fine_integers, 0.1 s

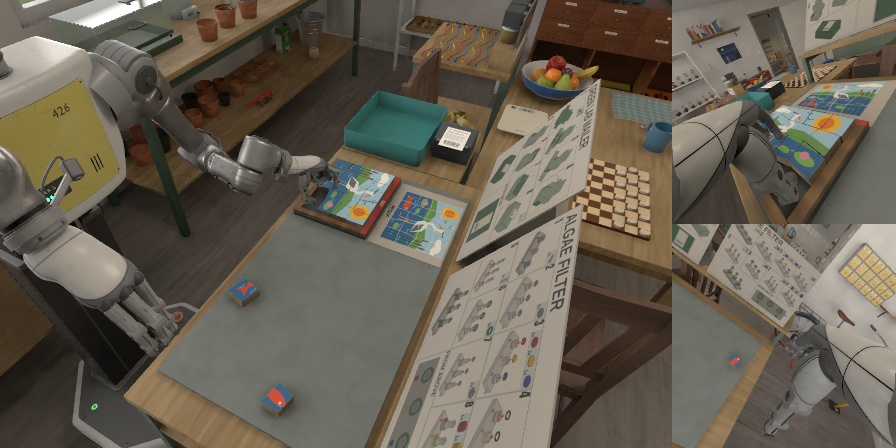R 486 -178 342, 0 0 -100, 100 0 0, 104, tips 9 -10 133, 25 112 135, 7 113 135, -11 113 131. L 444 440 68, 32 11 -94, -44 -86 -25, 36, tips 13 -15 127, 16 -87 127, 7 -47 80, -11 -43 71. Base. Camera 874 -339 835, -32 63 -70, 89 46 1
48623,-17751,34241,-22210,-22215,35,10370,876,-996,13308,2490,11224,13492,653,11268,13534,-1138,11308,13135,44440,44029,6754,-28287,7286,-4222,3631,1337,-1461,12668,1636,-8734,12742,716,-4690,7978,-1072,-4306,7111,0,0,0

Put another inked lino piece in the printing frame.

48613,-17723,34252,-22204,-22211,36,10370,877,-993,13308,2491,11221,13493,655,11266,13535,-1140,11305,13136,45600,40883,6675,-27930,9808,-4588,3600,1320,-1513,12659,1640,-8753,12731,718,-4691,7990,-1070,-4306,7121,9,-8,-3
